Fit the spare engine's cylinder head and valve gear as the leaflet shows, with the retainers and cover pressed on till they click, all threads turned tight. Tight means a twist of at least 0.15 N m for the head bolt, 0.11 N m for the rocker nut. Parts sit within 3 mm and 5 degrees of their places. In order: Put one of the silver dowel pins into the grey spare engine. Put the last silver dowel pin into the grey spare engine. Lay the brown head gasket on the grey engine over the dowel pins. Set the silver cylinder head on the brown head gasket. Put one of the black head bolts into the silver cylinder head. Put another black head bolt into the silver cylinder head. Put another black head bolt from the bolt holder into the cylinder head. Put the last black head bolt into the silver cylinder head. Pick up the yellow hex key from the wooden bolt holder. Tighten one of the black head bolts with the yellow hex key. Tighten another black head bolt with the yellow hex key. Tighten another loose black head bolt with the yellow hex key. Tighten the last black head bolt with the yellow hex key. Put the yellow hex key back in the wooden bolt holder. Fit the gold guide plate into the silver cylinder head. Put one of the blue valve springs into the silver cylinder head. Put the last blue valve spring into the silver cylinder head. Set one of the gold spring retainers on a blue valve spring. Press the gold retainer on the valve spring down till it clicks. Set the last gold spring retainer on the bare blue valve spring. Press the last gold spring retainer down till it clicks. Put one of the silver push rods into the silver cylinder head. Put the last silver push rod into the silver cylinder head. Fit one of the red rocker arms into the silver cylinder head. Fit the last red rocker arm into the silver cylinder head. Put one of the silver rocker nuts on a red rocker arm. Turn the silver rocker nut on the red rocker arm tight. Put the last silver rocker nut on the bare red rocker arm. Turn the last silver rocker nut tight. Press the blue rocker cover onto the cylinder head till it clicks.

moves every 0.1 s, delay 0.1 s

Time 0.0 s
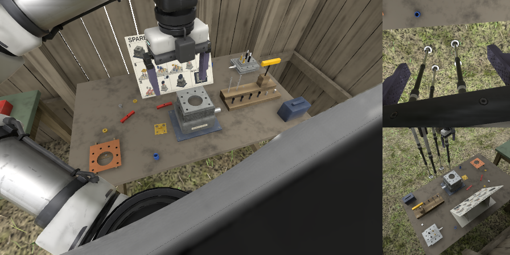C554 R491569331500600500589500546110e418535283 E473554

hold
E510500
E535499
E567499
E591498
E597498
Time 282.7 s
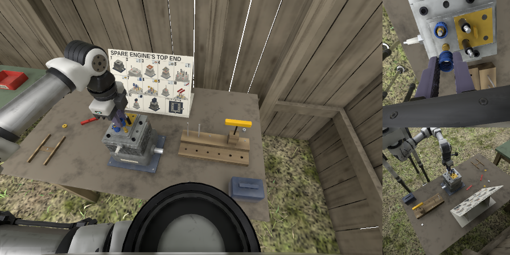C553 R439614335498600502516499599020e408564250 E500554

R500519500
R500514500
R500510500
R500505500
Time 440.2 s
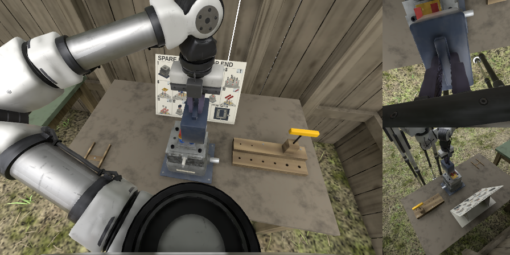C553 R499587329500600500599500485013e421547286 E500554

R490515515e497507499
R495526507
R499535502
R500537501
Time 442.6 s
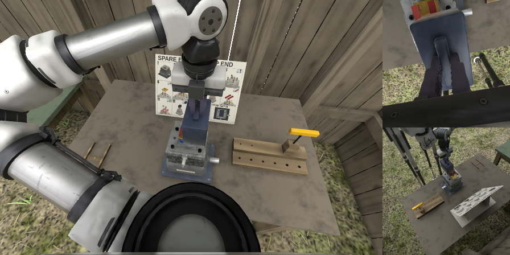C553 R503586323500600501599500484013e422543286 E500554

hold
hold
hold
R496500506
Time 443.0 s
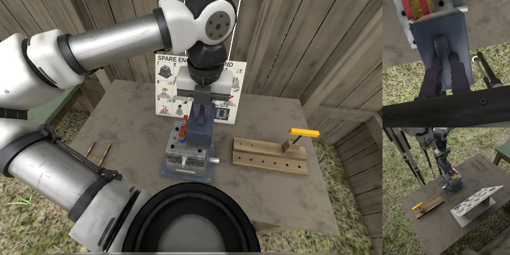C553 R505586321500600500599500484013e422543286 E500554

R491500512
R485501519
R482501524
R482502525e497505498
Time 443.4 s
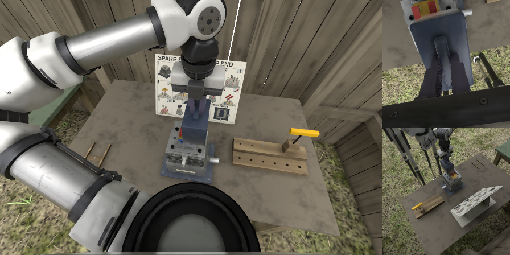C553 R500586328501600500599499484013e421546286 E500554

R484505522
R490515514
R495527507
R499536502500499500500
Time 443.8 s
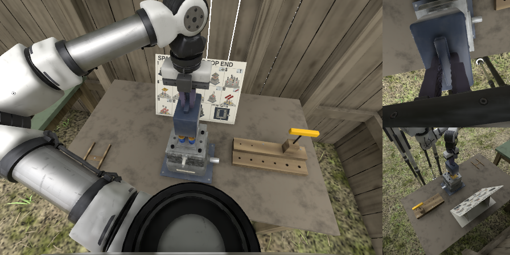C553 R495592334500600500599500484013e419550286 E500554

R500537500
R501529499
R501519499
R500512500
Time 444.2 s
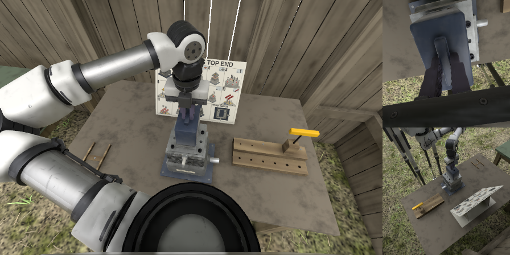C553 R495604334501600500599499485013e418555287 E500554

R500509500
R500505500
R500502500
hold
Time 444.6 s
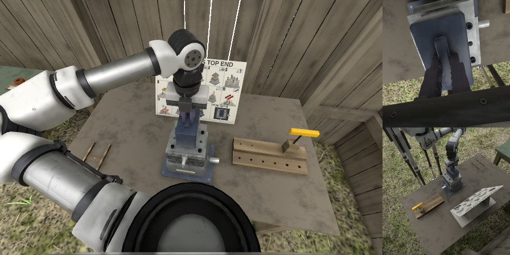C553 R495607334501600500599499485013e418557287 E500554

hold
R500505500
R500509500
R500513500
R500517501
hold
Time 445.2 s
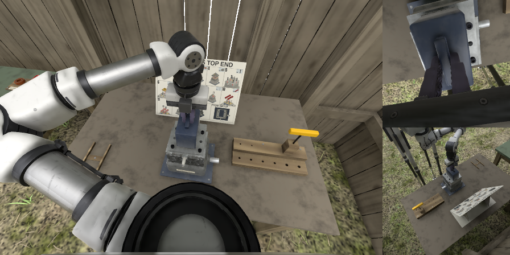C553 R495608335500600500599500485013e418557288 E500554

hold
R499513501
R499508501
R500503501
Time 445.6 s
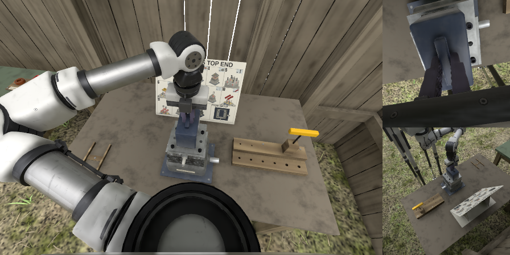C553 R495607334500600501599500485013e418557287 E500554

R500498501
hold
hold
R499498501500500500517
hold
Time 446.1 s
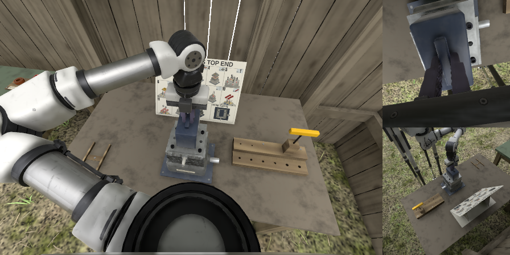C553 R495607334500600500599500485013e418557287 E500554

hold
hold
hold
hold
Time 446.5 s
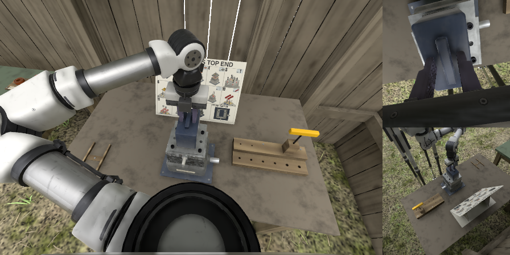C553 R495607334500600501599500485030e418557287 E500554

R501499500
R501494500
R500487500
R500474499
R499462496500500500530e503480495
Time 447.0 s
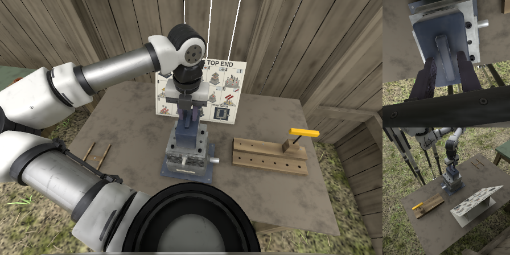C553 R495603334500600500599500485030e418556287 E500554

R498454490e502477490
R497453483e501478486
R497455480e500481485
R497460481e500483486
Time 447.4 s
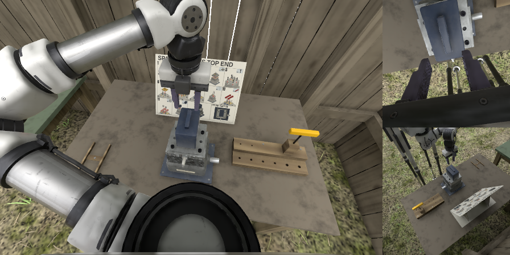C553 R494583329500600501599500485059e419545282 E500554

R497470485e500488490
R499481490499501500500e500493494
R499492495
R500498499
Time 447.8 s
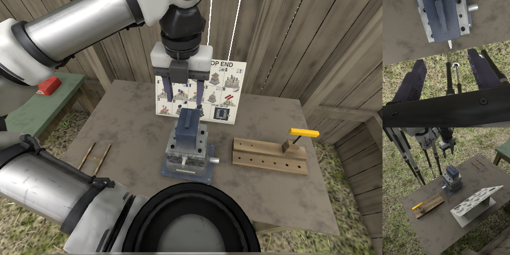C553 R493574324500600500599500485060e419542279 E500554

R500500500
hold
hold
hold
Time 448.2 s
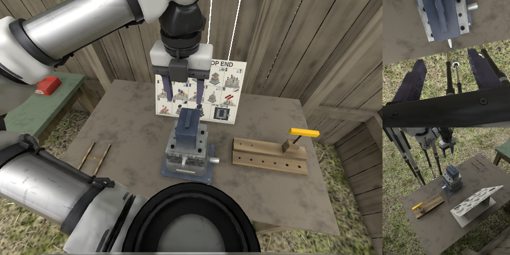C553 R493574324500600500599500485060e419542279 E500554

hold
hold
hold
hold
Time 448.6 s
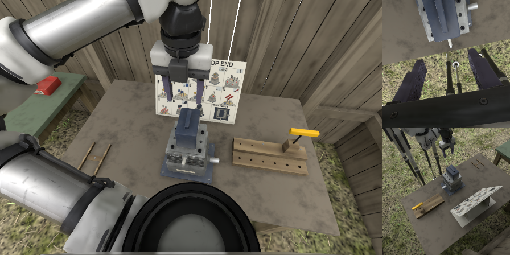C553 R493574324500600500599500485060e419542279 E500554

hold
hold
hold
hold
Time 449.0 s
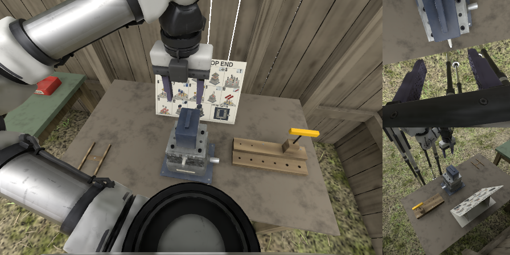C553 R493574324500600500599500485060e419542279 E500554

done
